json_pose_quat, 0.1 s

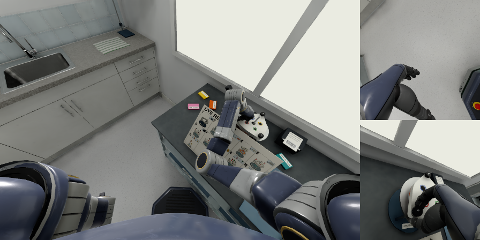R 535 -326 983, 0 0 -100, 22 -98 0, 26, tips 15 25 125, 24 65 125, 6 67 125, -10 43 56, -22 41 51. L 28 468 594, -38 -44 -81, -38 -72 57, 96, tips 15 12 123, 21 -106 124, 4 -106 125, -13 -107 122, -28 -104 102. Base. Camera 103 5 1570, 57 2 -82, 4 -100 0
{"right": {"position": [0.535, -0.326, 0.983], "rotation": [0.001, 0.994, 0.109, 0.000], "gripper": 0.026, "thumb": [0.015, 0.025, 0.125], "index": [0.024, 0.065, 0.125], "middle": [0.006, 0.067, 0.125], "ring": [-0.010, 0.043, 0.056], "little": [-0.022, 0.041, 0.051]}, "left": {"position": [0.028, 0.468, 0.594], "rotation": [0.276, 0.919, -0.248, -0.134], "gripper": 0.096, "thumb": [0.015, 0.012, 0.123], "index": [0.021, -0.106, 0.124], "middle": [0.004, -0.106, 0.125], "ring": [-0.013, -0.107, 0.122], "little": [-0.028, -0.104, 0.102]}, "base": [0.000, 0.000, 0.000]}

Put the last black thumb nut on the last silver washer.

{"right": {"rotation": [0.001, 0.945, 0.328, -0.001], "index": [0.024, 0.064, 0.125], "ring": [-0.011, 0.043, 0.056], "little": [-0.021, 0.041, 0.051]}, "left": {"position": [0.029, 0.468, 0.594]}}
